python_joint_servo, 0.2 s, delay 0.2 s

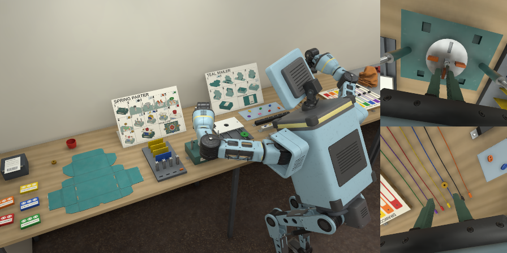R joints 138 65 -91 66 -89 105 -151, 533 -571 979, 0 0 -100, 48 88 0, 40. L joints 127 55 -90 94 93 -94 26, 548 341 894, 0 0 -100, 22 98 0, 14. Torso joints 330. Base. Camera -563 1241 2002, 66 -48 -58, -59 -80 -1
right.servo_j([2.414, 1.141, -1.592, 1.143, -1.562, 1.835, -2.643])
right.gripper.move(0.040)
left.servo_j([2.215, 0.967, -1.567, 1.636, 1.626, -1.638, 0.447])
left.gripper.move(0.014)
torso.move(0.330)
base.move(0.000, 0.000, 0.000)

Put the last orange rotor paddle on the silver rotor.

right.servo_j([2.418, 1.141, -1.591, 1.144, -1.562, 1.839, -2.642])
left.servo_j([2.327, 0.987, -1.537, 1.603, 1.689, -1.760, 0.176])
torso.move(0.329)
